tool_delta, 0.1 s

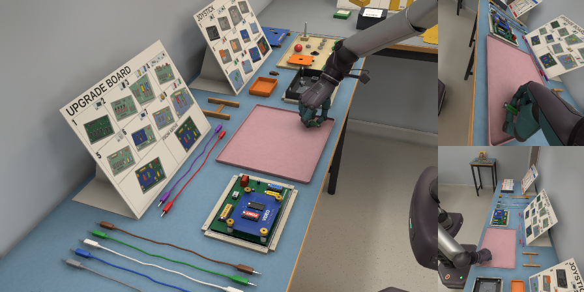R 271 691 1086, 0 100 -1, -85 0 -53, 5, tips 18 32 107, 18 61 108, 6 43 74, -10 40 66, -21 39 60. Base. Camera 693, -2 57 82, 100 3 0

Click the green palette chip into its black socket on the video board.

R500500500500500500499t500498499i500499499m500500500r500500499l500500500 B500500500
